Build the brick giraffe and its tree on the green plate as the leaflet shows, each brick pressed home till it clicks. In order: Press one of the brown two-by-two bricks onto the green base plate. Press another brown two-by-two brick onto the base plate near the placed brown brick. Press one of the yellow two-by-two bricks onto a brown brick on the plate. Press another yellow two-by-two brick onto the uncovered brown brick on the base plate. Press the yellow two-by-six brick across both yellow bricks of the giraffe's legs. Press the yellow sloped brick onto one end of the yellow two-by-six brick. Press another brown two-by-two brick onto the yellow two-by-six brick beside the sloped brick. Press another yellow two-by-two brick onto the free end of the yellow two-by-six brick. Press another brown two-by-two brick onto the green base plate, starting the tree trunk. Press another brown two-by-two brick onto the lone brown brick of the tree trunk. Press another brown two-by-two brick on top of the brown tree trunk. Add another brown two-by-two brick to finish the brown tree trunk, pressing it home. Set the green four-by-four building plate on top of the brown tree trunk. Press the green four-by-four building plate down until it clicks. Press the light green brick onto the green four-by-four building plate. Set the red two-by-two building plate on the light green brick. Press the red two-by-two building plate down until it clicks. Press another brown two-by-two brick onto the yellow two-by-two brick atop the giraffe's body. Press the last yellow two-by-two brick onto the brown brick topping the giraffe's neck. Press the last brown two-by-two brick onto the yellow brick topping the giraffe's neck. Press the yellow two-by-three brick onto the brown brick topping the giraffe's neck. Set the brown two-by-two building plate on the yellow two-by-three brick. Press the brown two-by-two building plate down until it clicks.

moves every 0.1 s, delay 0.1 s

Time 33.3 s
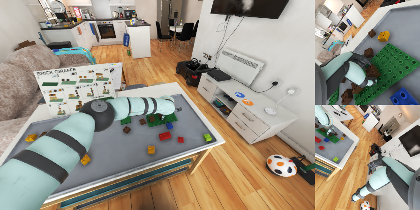C543 R610540280501600500499500600080t513490603i518589604m503590605e631530195 L506627362501600497533497406033t513484604i525439605m503437605e458555299 E500531

L488474497t500508500i495491500m500493500
L476472494t500503500i496496500
L463477491500501500500
L453485490
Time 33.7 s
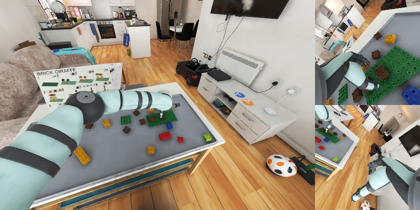C543 R610540280500600500499500600080t513490603i518589604m503590605e631530195 L501618361501600497533497406056t513495604i519427605m503427605e449547300 E500531

L449492489i499500500e454485497
L448495489500501500500e454486493
L447497489
L447499488
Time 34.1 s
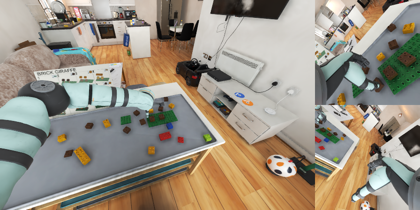C543 R610540280500600500499500600080t513490603i518589604m503590605e631530195 L481614357501600498531498405056t513495604i518427605m503427605e428539299 E500531

L448499488
L448498489500501500500
L448498489
L448499489500501501500e464494477
